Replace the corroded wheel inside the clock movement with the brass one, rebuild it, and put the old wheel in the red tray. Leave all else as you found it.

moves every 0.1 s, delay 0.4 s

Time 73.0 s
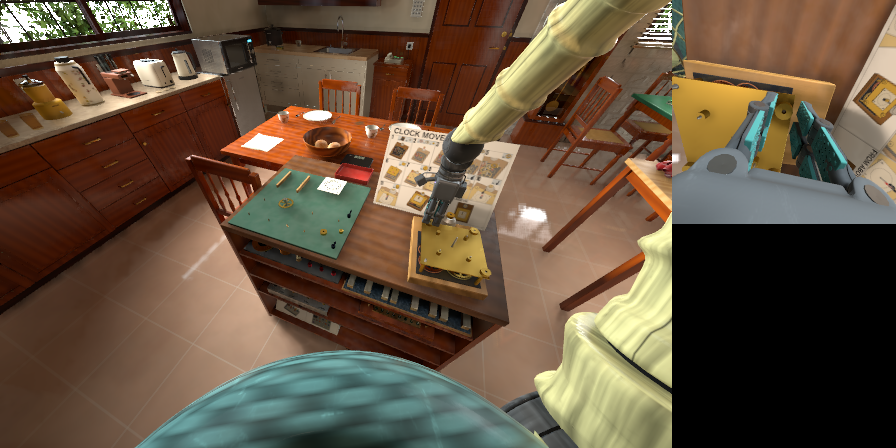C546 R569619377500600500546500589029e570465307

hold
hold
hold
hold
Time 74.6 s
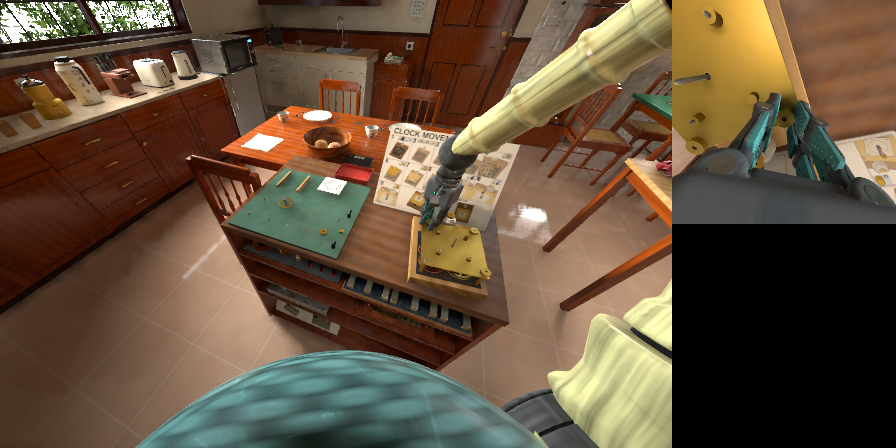C546 R569623377501600500431501572021e595472307

R499499500500441502500e543533495
R499499500500442502500
R499499500500443502500e535532496
R499499500499445501500
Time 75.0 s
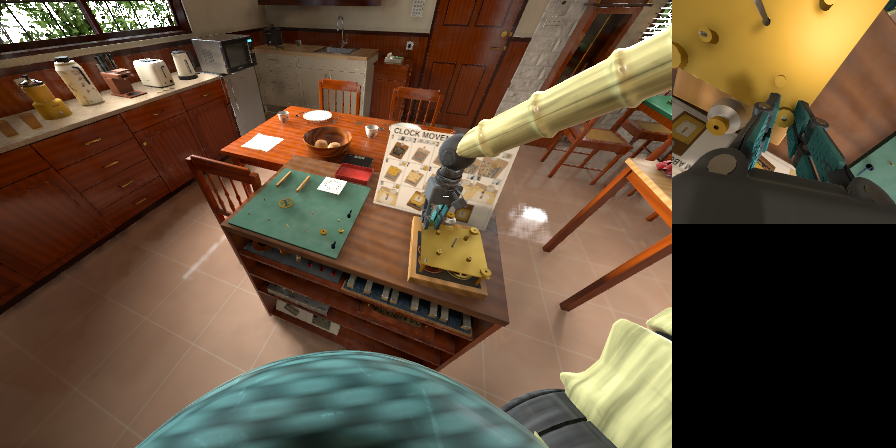C546 R569623377501600500400501491021e617484304

R500499500499446501500e527529497
R500499500499446502500
R500499500499446502500e522526497
R500499500499447501500
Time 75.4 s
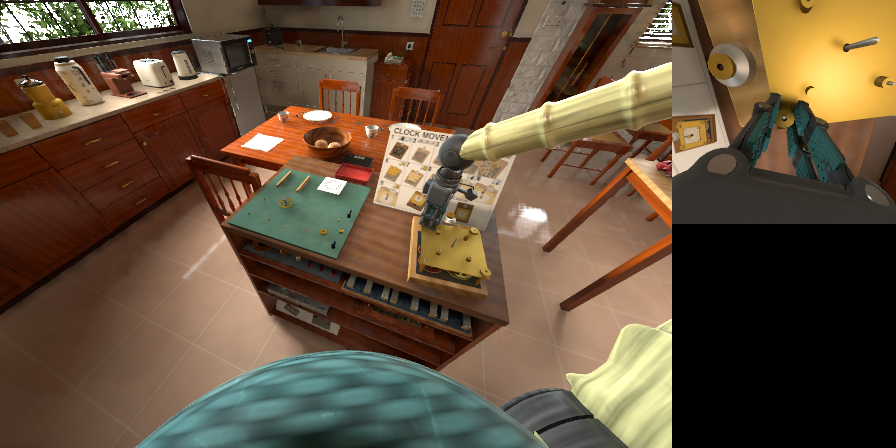C546 R569624377501600500443501418021e632496303

R500499500499448501500e515521499
R500499500499448501500
R500499500499449501500e511518500
R500499500500451501510
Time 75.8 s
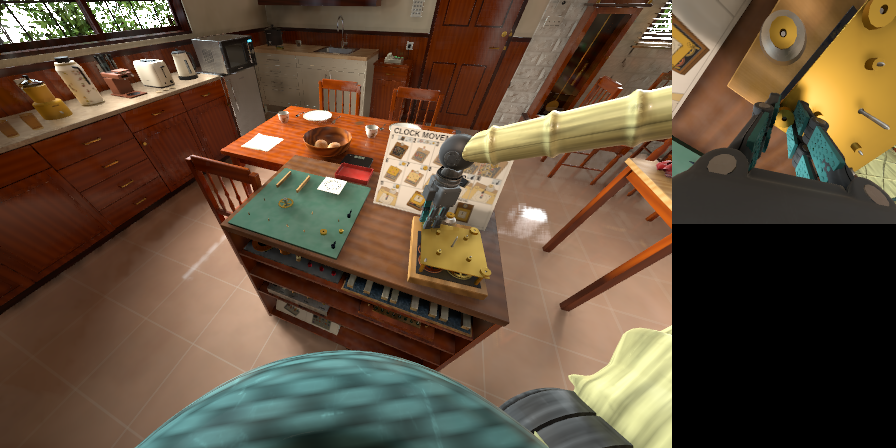C546 R569623377501600500521500402021e642507302

R500499500500468500507
R500499500499489500500
hold
R498500499500503500500
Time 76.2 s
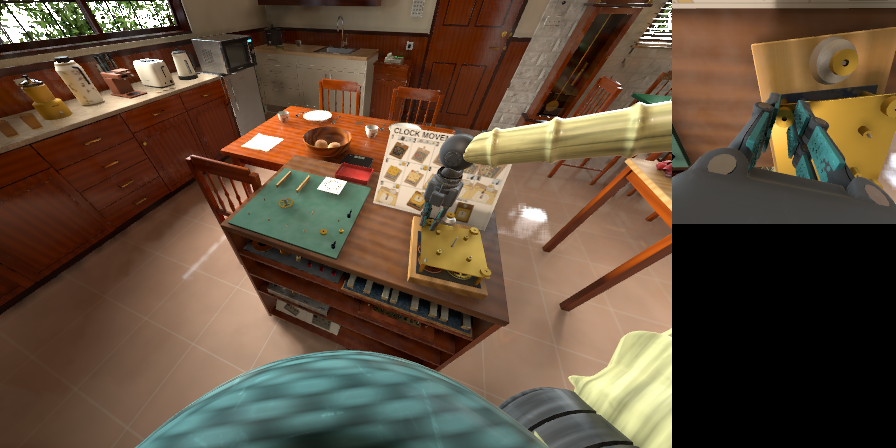C546 R569623377500600500584500445021e648516301

R499500499500520500500e498497500
R499500500500539500500
R499499500500549500500e491486501
R499499500500552499500
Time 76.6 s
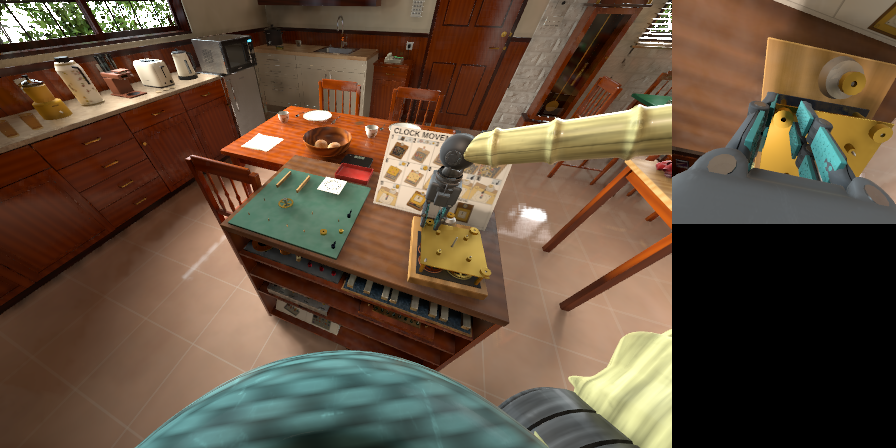C546 R569623378500600500592500462028e649518301

R499499499500552499500e487482501
R500500499500553499500
R500499500500553500500e485480501
R499499500500553500500
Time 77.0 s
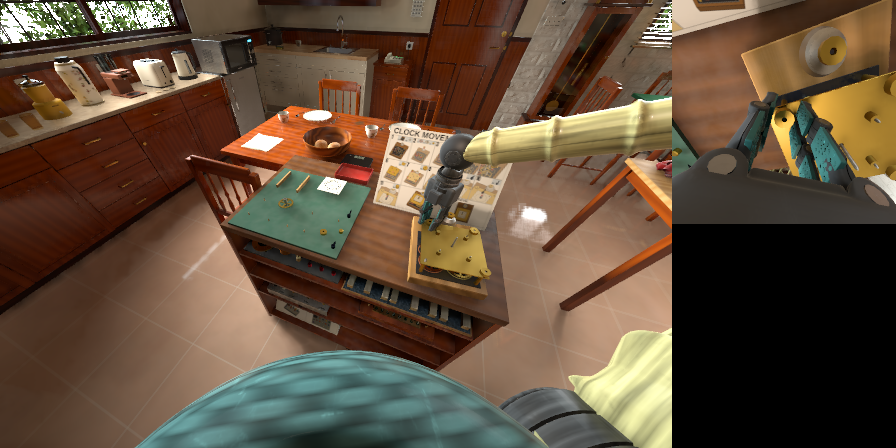C546 R569623378500600500556500417028e647514301

R499499500500554499500e480477502
R499499500500555499500
R500500499500556500500e474474502
R500499499500557500500e470472502
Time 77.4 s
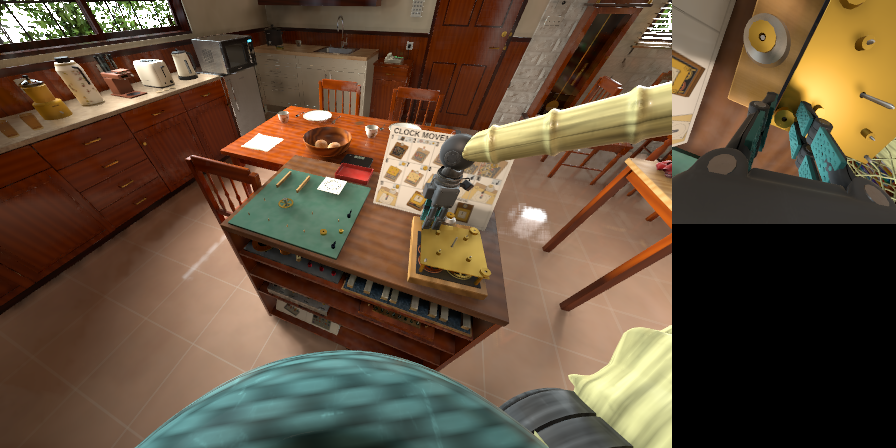C546 R569624378500600500479500402028e640505302

R500499500500558499500e466471503
R499499500499559499500
R499499500499559499500e458472505
R500499500500559499500
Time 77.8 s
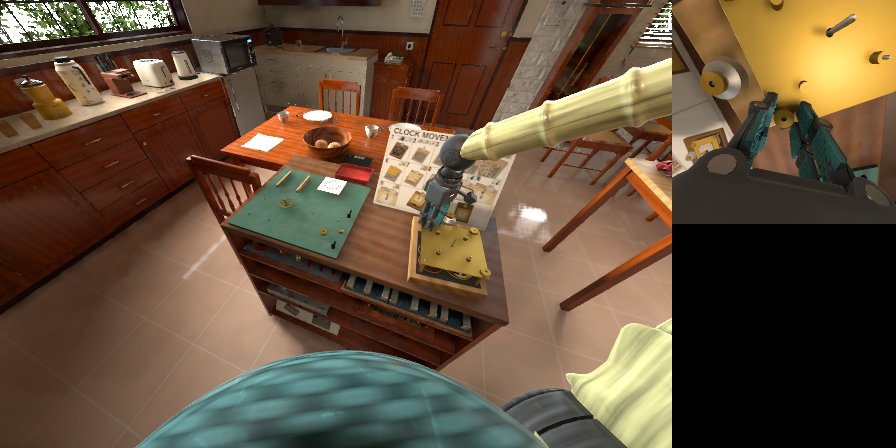C546 R569624377500600500413500450028e630494303

R500499500500559499500e453474505
R499499500500560499500
R499500499500559499500e452480506
R500500499500559499500
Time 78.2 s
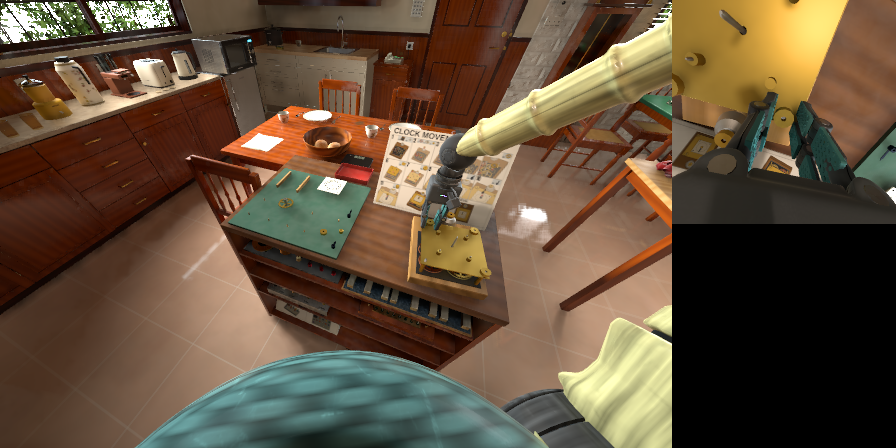C546 R569623378500600499407500536028e613481305

R501499500500559500500
R500499500500559499500e453490506
R499500500500557499484
R499500500500539499500
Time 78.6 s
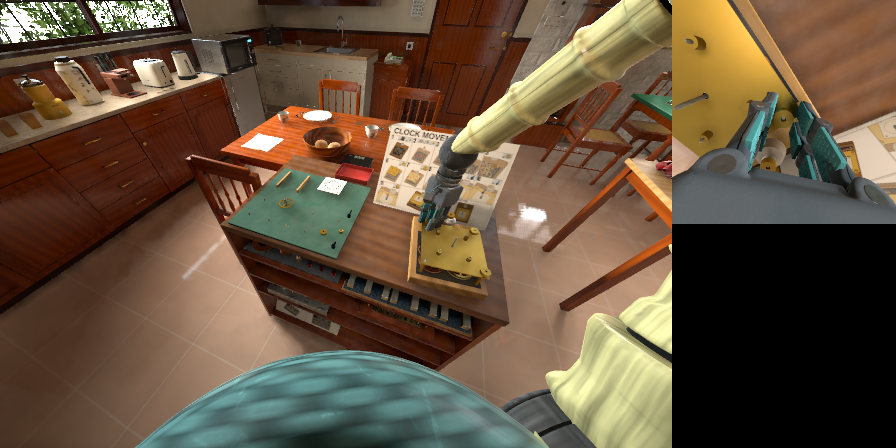C546 R569624377500600499471501596028e592472307

R500499500501515500500
hold
R500499500500499500500
R500499500
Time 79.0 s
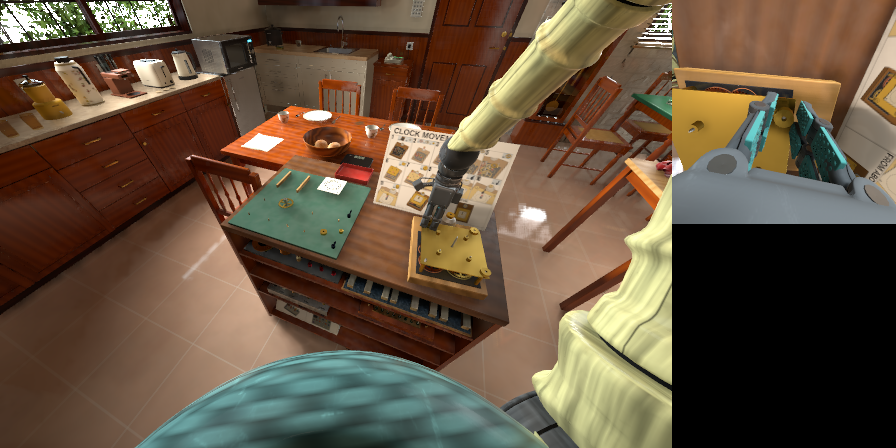C546 R569623377500600499553500585023e572467310

hold
hold
R500499500500475500500
R500499500500450500500e542505494
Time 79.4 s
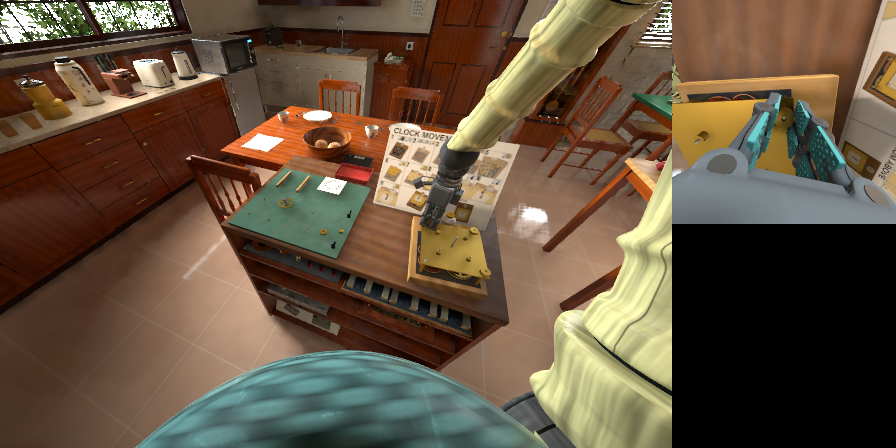C546 R569624377500600500558500581021e568466310

R500499500500441501500
R500499500500440502500
R500499500500440501500e556516492
R500499500500441501500
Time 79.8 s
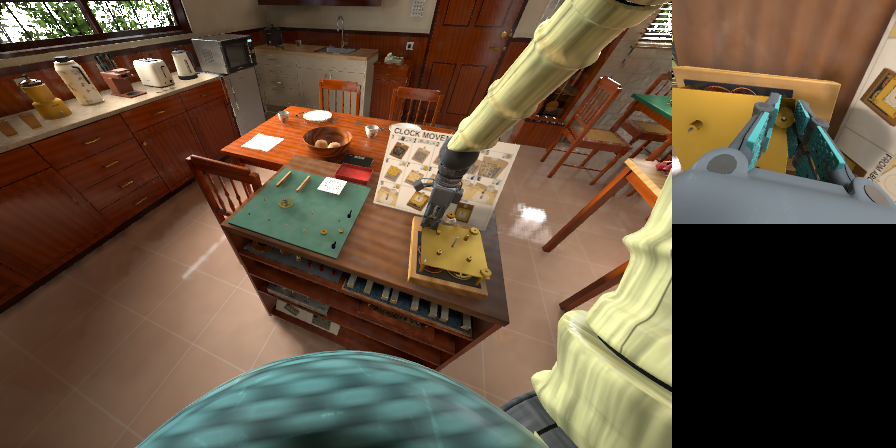C546 R569624377501600500535500594021e571467310

R499499500499441502500e555523492
R499499500499441501500e554527493
R499499500500441501500
R499499500500441502500e549530494
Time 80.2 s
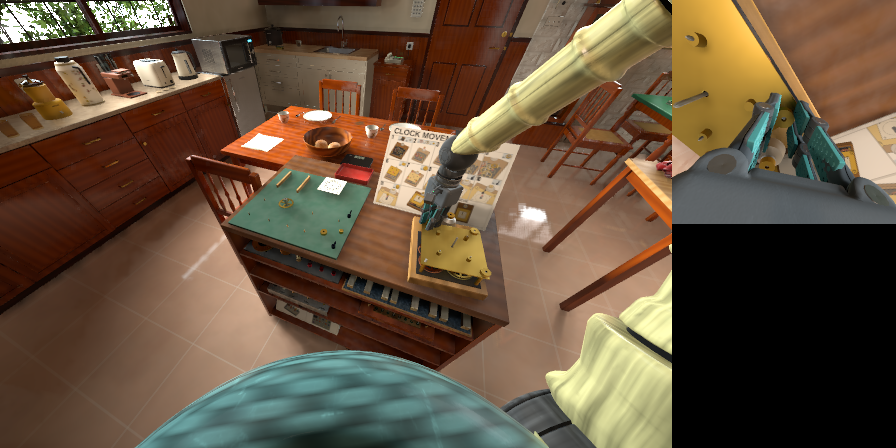C546 R569624377501600500449500586020e592471307

R499499500500441502500
R499499500500441502500e542532495
R499499500500442502500e539533495
R499499500500444502500e534532496
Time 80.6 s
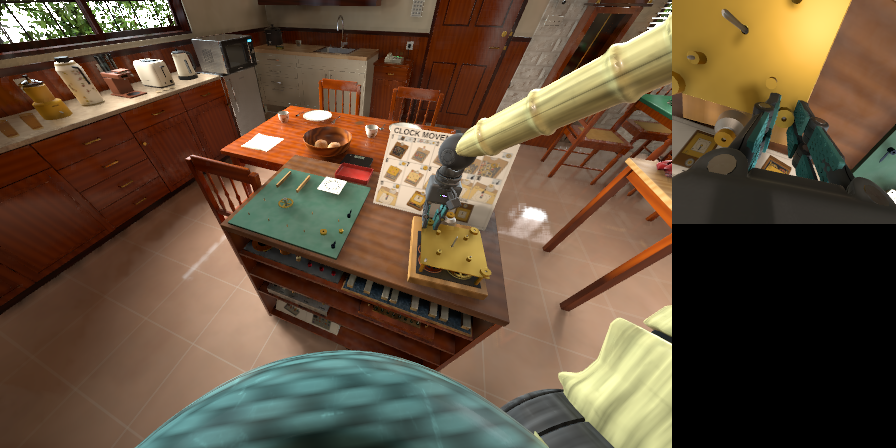C546 R569623377501600500401501513020e613482304

R499499500500445501500
R499499500500445501500e524527498
R499499500499446501500
R499499500499447501500e520525498
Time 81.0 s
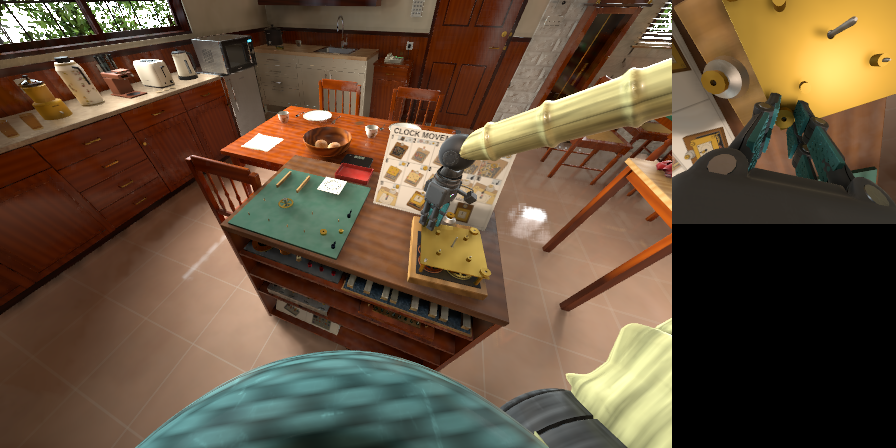C546 R569623377501600500427501432020e630495303

R499498500500447501500
R499498500500447501500
R499498500500448501500e513519499
R499498500500448501500
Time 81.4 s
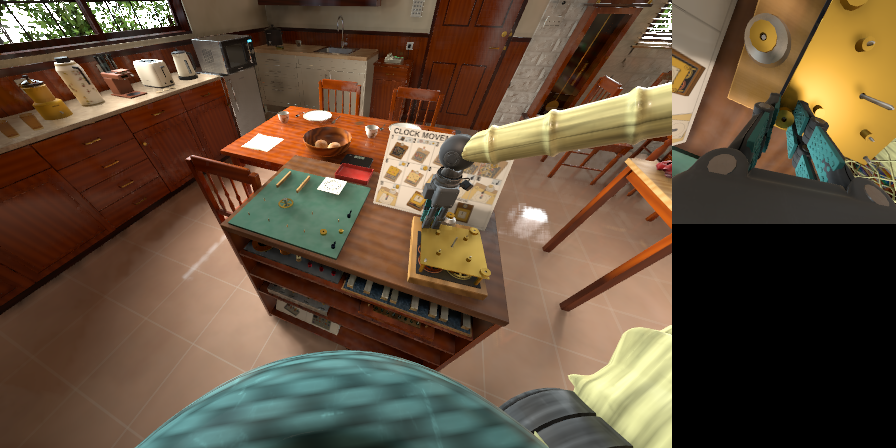C546 R569624377501600500500500400020e640506302

R499498500500451501510e510517499
R499498500500468501508
R499498500500488501500
hold
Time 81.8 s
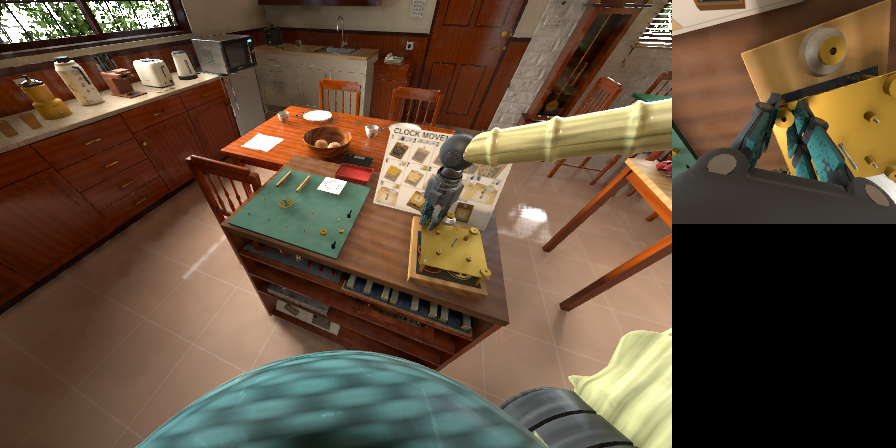C546 R569623377501600500572500430020e647515302

R499501499499503500500
R499500499499520500500
R499500500500540499500e494488500
R499499499500549499500
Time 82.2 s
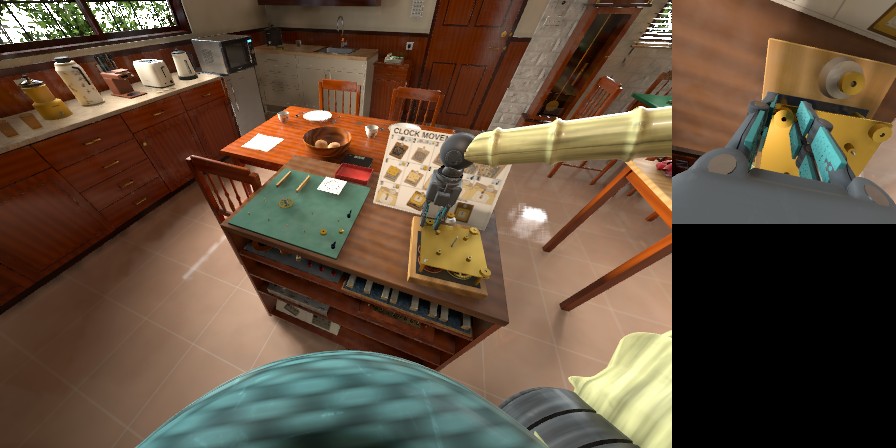C546 R569623378500600500593500463028e650519301

R499499499500551499500e490484500
R500499500500552499500
R500500500500553500500e487481501
R499499500500554500500
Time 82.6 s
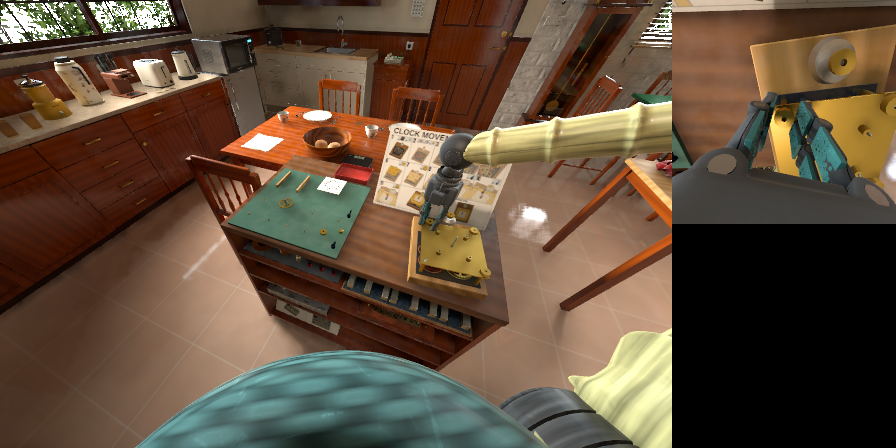C546 R569623378500600500571500429028e648516302

R499499499500553499500e483478501
R500500500500554499500
R500500500500555499500e478476501
R499499500500556499500
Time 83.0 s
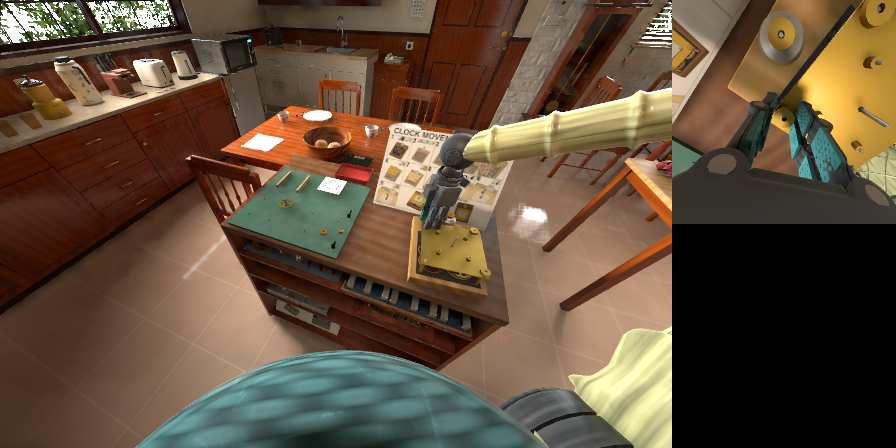C546 R569623377500600500499500400028e643509302

R499499500500556499500e472473503
R499498500500556499500
R500499499500557500500e465472503
R500500500500558500500e462472503
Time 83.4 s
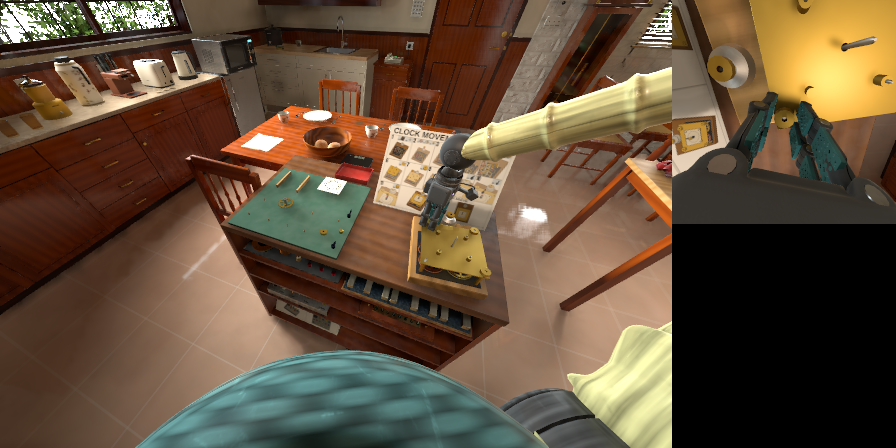C546 R569623377500600500426500433028e634498302

R499499500500559499500e457473505
R499499500500559499500
R499499500500559499500e452476505
R500499500500559499500
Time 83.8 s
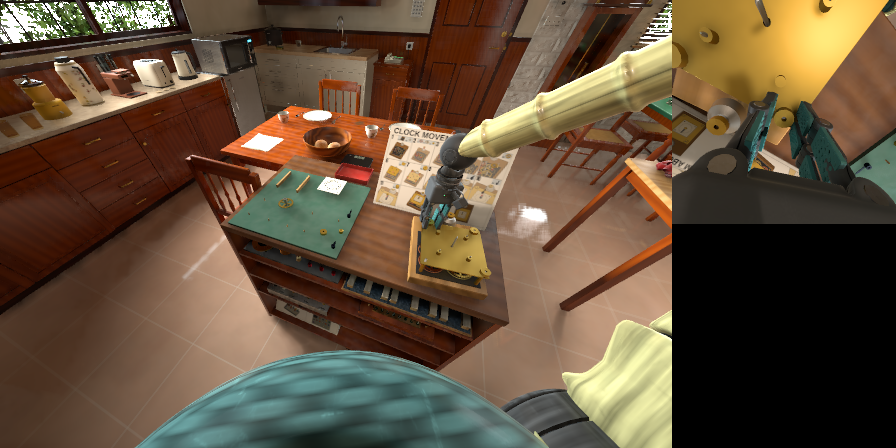C546 R569623377500600500401500513028e620486304

R500499500500559500500
R500499500500559500500e452485506
R500499499500559499500e454488507
R500500499500558499484
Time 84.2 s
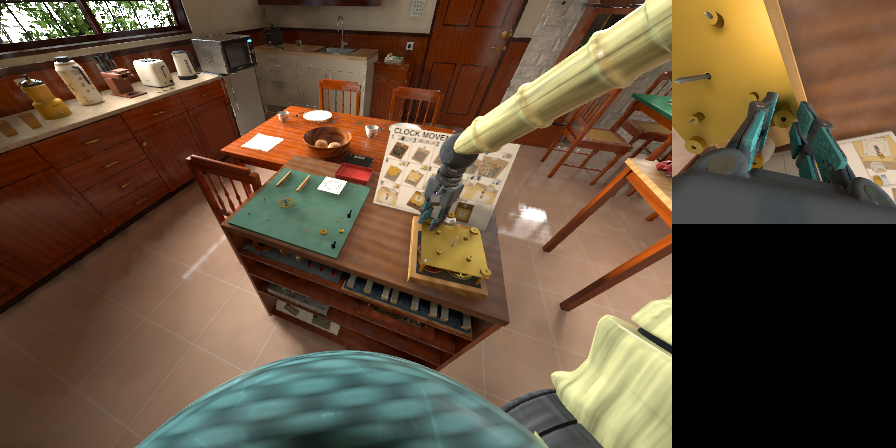C546 R569623378500600500448500586028e600474306

R500500500500541499500
R500500501500517500500
R500500500
hold
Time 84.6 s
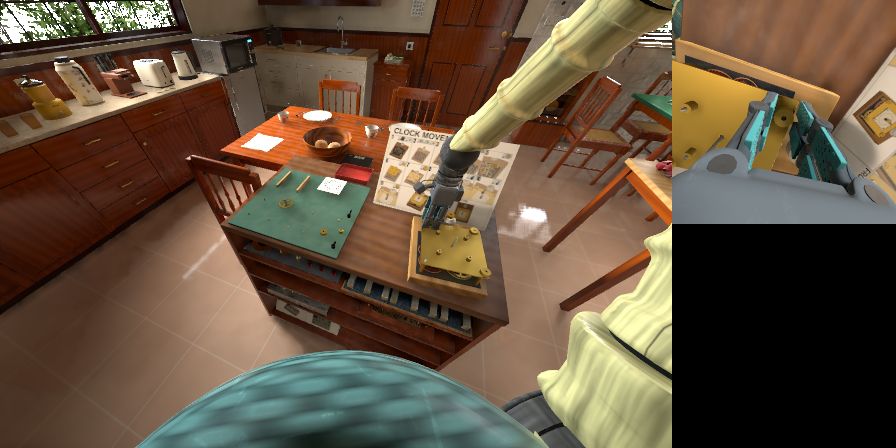C546 R569623377500600500535500594028e579468308

hold
R499500500500474500500e522503496
R499500500500449500500
R499500500500440501500e551510492
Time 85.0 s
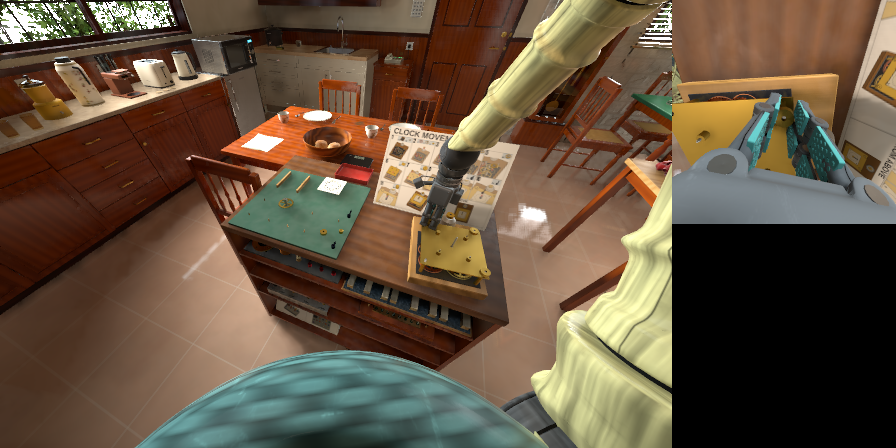C546 R569623378500600500558500581020e570467310

R499500500500440501500
R499500500499440502500e558518493
R499500500499440502500e560522493
R499500500500440502500e558525493
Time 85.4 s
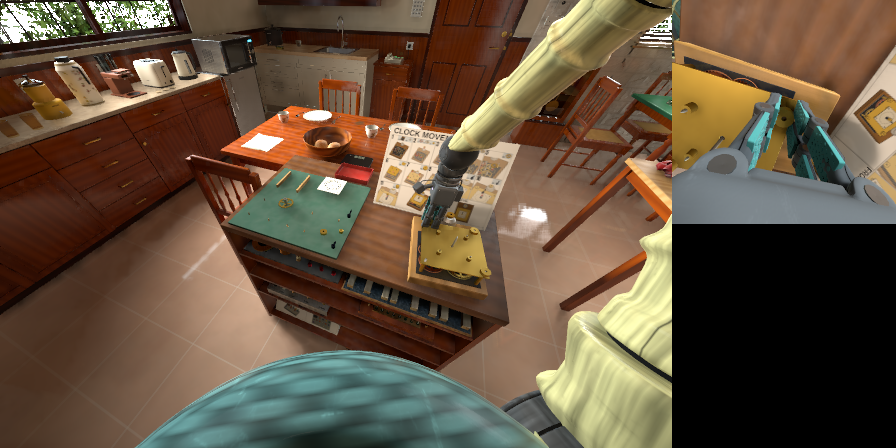C546 R569623377501600500514500599020e577467309

R499500500500440502500e555528493
R499500500500440502500e553531494
R499500500500440502500e550532494
R499500500500441502500e545533495
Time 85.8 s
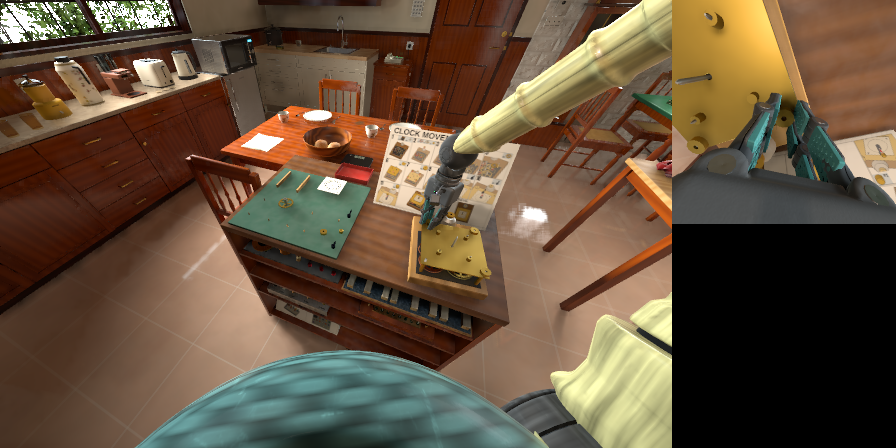C546 R569623377501600500431501573020e599474306

R499500500500443502500e541533496
R499500500500443502500e536532496
R499500500500443501500e532531497
R499500500500445501500
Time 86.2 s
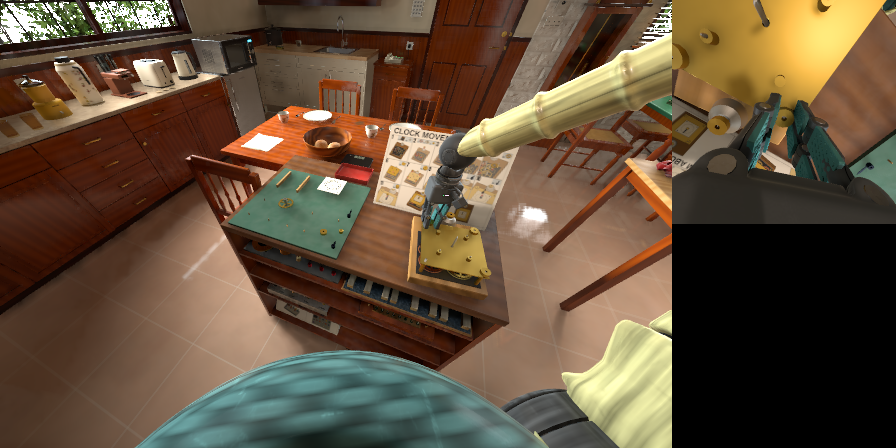C546 R569623377501600500400501492020e620486304

R499500500499446501500e525528498
R499500500499446501500
R499500500499446502500
R499500500500446501500e516522499
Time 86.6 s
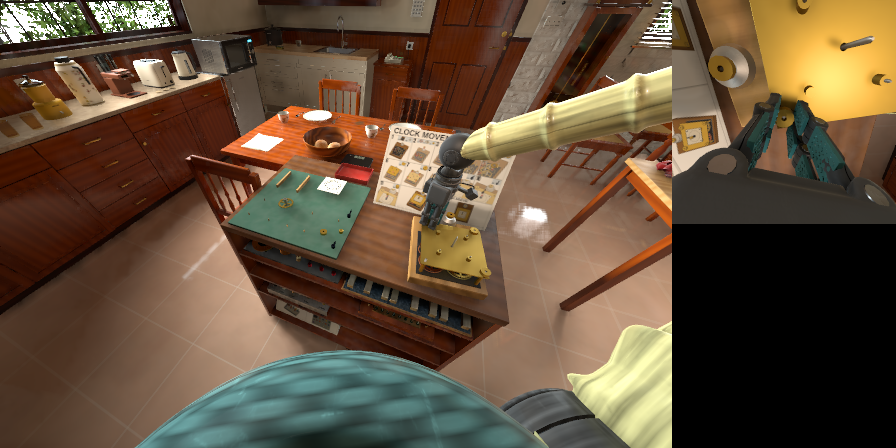C546 R569623377501600500441501419020e634498302

R499499500500447501500
R499499500500448501500e513520499
R499499500500448501500
R499499500500450501510e510517499
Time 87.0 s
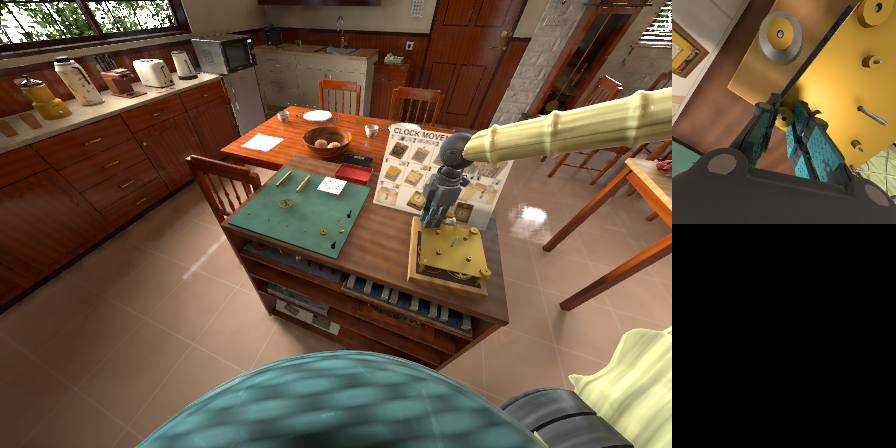C546 R569623377500600500518500402020e643509302

R499499500500466501508
R499500500500487501500
R499500500
R499500499500501500500
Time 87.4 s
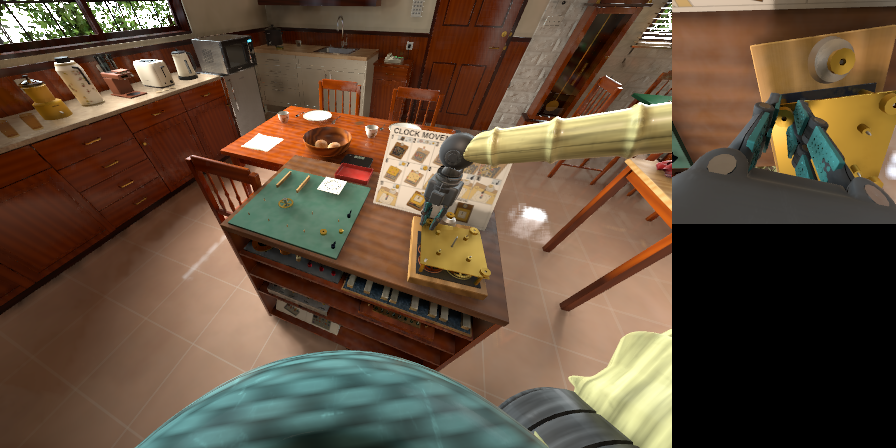C546 R569623377501600500583499444020e648517301

R499499499500518500500
R499499500500539499500e493489501
R499500500500549499500
R499500500500551500500
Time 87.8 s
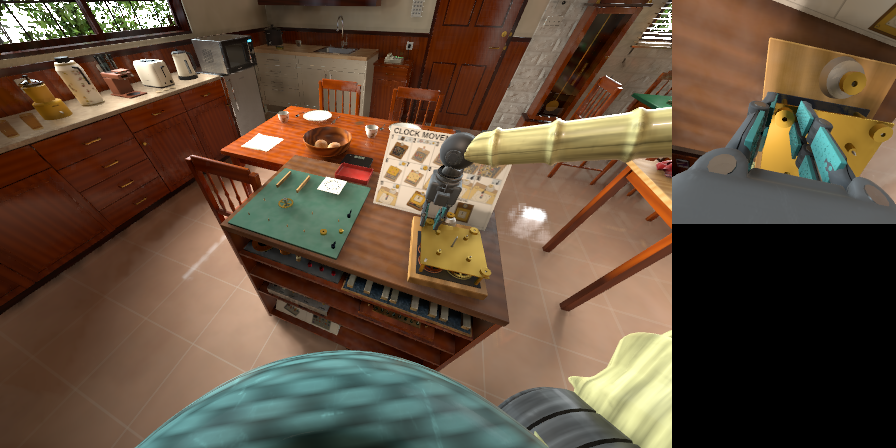C546 R569623378500600500593500462028e650520301

R500499500500552500500e489483500
R500499499500553499500
R500500499500553499500e486481502
R499499500500554500500
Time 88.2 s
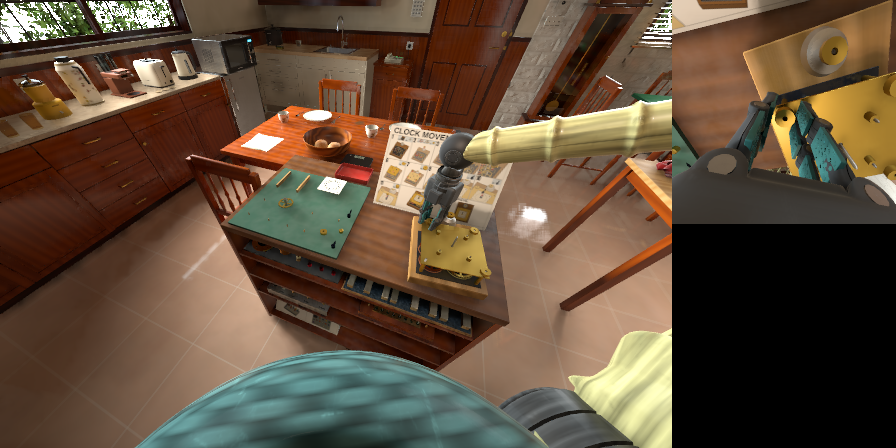C546 R569623377500600500558500418028e648515301

R499499500500554500500e483479502
R500499500500554499500
R500500500500554499500e477475502
R499499499500554500500
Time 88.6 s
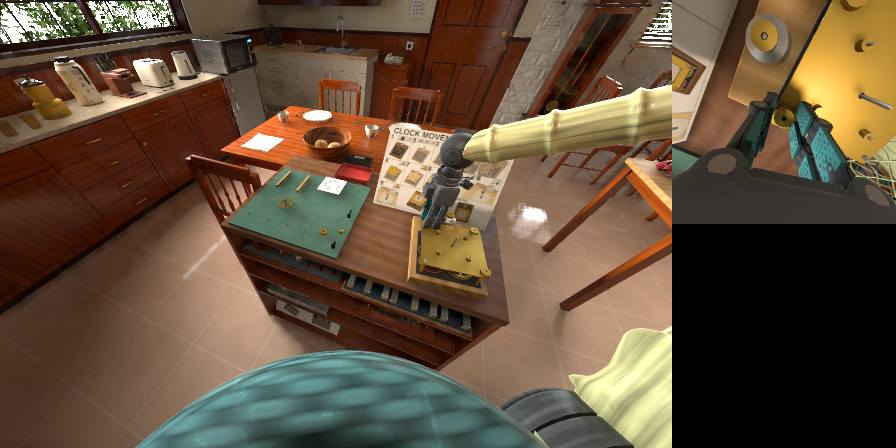C546 R569623377500600500481500402028e642507302

R499499499500555500500e471474502
R500499500499557499500
R500500500499558499500e462471504
R499499500500559499500
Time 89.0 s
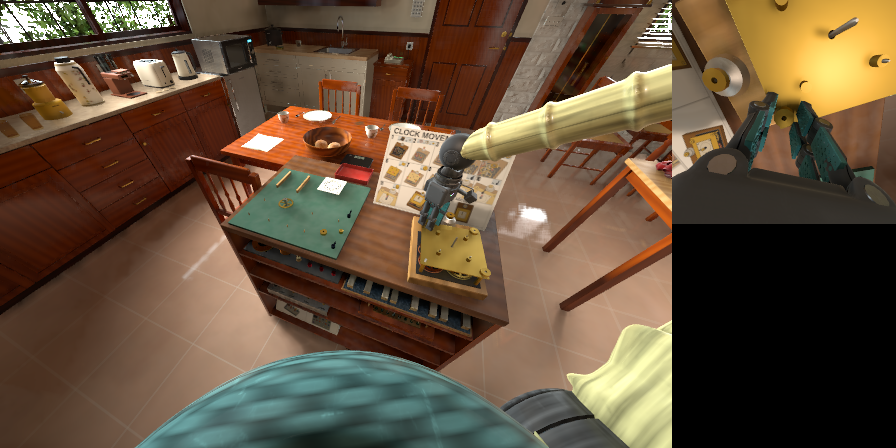C546 R569623377500600500415500447028e633497302

R499499499500560499500e456473504
R500499500500559499500
R500499500500559500500e453477505
R500499500500559500500e452480506
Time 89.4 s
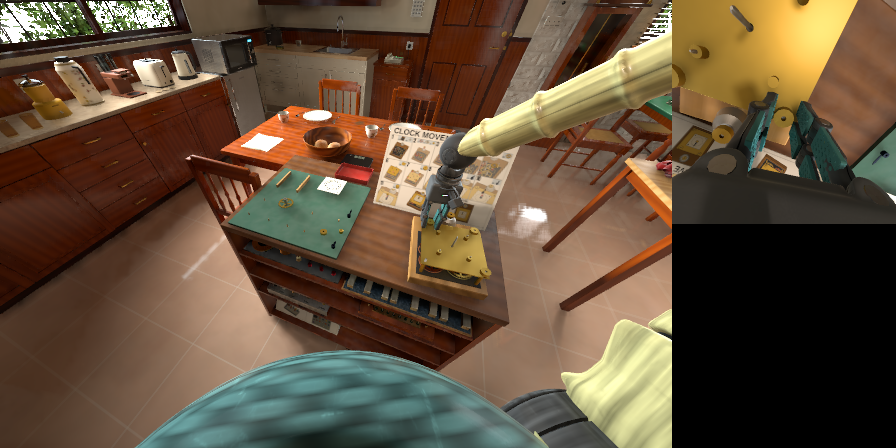C546 R569623377500600500405500530028e619485304

R500499500500559499500e451483506
R500500500500559499500
R499500500500558499500e451489506
R499499500500545499484
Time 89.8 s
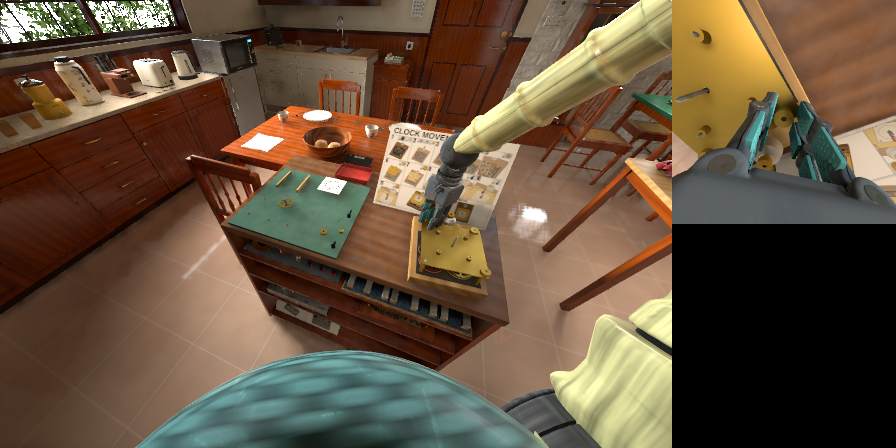C546 R569623377500600500465500594028e598474306

R500499500500522500500
R501500499500505500500
hold
R500500500
